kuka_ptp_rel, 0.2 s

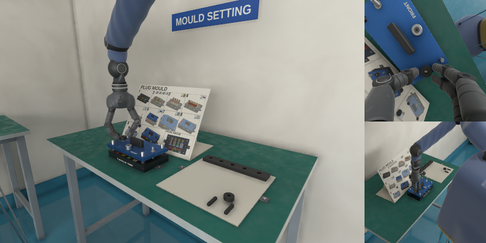R joints 99 21 -115 118 -67 -2 24, 606 -18 865, 0 0 -100, -94 35 0, 30, tips 0 -27 176, 15 26 178, -15 26 178. Torso joints 718. Base. Camera 378 -854 1136, 51 82 -26, 85 -53 -1

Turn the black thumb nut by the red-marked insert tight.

PTP_REL {A1 0.12, A2 -0.09, A3 -0.04, A4 -0.02, A5 0.01, A6 0.10, A7 -19.83}
